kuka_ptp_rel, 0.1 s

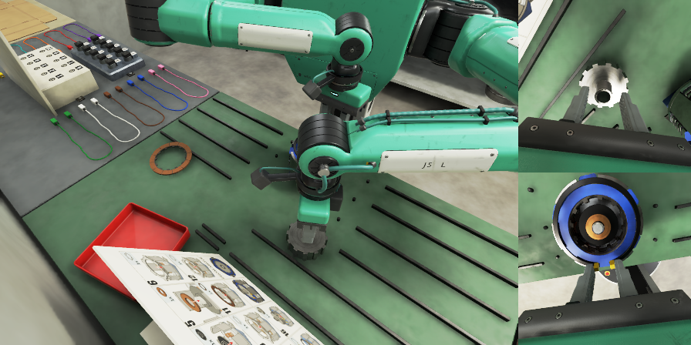R joints 104 6 -90 118 -77 85 -58, 342 80 968, -1 -1 -100, -18 -98 1, 30. L joints 101 34 -101 102 98 -83 -3, 578 131 921, 0 0 -100, -94 -35 0, 46. Torso joints 549. Base. Camera 877 215 1418, -56 -36 -75, -51 86 -3

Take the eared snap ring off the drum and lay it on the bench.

R: PTP_REL {A1 0.18, A2 1.25, A3 0.45, A4 -0.54, A5 0.53, A6 0.75, A7 -1.64}
R: GRIP(0.0)
L: PTP_REL {A1 -0.02, A2 1.12, A3 0.84, A4 0.94, A5 0.15, A6 0.77, A7 -1.04}
